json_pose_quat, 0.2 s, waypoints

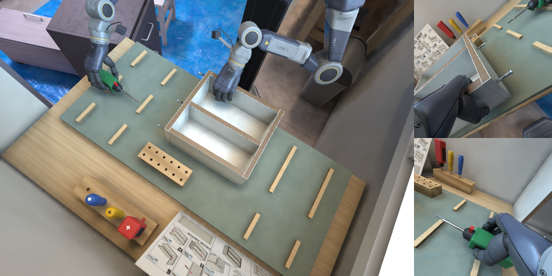R 512 -338 73, 12 33 -94, 99 -5 11, 36, tips 17 20 124, 20 72 125, 4 71 125, -13 69 122, -28 69 109. L 331 26 65, -5 0 -100, -100 5 5, 10, tips 13 -32 124, 16 -57 125, 3 -58 125, -14 -57 122, -30 -55 109. Base. Camera 798 170 840, -34 -12 -93, -49 87 7
{"right": {"position": [0.512, -0.338, 0.073], "rotation": [0.078, -0.706, -0.686, -0.159], "gripper": 0.036, "thumb": [0.017, 0.020, 0.124], "index": [0.020, 0.072, 0.125], "middle": [0.004, 0.071, 0.125], "ring": [-0.013, 0.069, 0.122], "little": [-0.028, 0.069, 0.109]}, "left": {"position": [0.331, 0.026, 0.065], "rotation": [0.017, 0.690, -0.723, -0.017], "gripper": 0.010, "thumb": [0.013, -0.032, 0.124], "index": [0.016, -0.057, 0.125], "middle": [0.003, -0.058, 0.125], "ring": [-0.014, -0.057, 0.122], "little": [-0.030, -0.055, 0.109]}, "base": [0.000, 0.000, 0.000]}

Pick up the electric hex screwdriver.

{"right": {"position": [0.470, -0.308, 0.104], "rotation": [0.128, -0.710, -0.684, -0.109], "gripper": 0.022, "thumb": [0.017, 0.049, 0.116], "index": [0.020, 0.055, 0.121], "middle": [0.004, 0.063, 0.123], "ring": [-0.012, 0.066, 0.121], "little": [-0.028, 0.068, 0.109]}, "left": {"position": [0.331, 0.027, 0.064], "rotation": [0.015, 0.691, -0.723, -0.015], "gripper": 0.000, "thumb": [0.012, -0.064, 0.110], "index": [0.020, -0.037, 0.116], "middle": [0.004, -0.053, 0.123], "ring": [-0.013, -0.052, 0.120], "little": [-0.027, -0.051, 0.108]}, "base": [-0.001, 0.000, 0.000]}
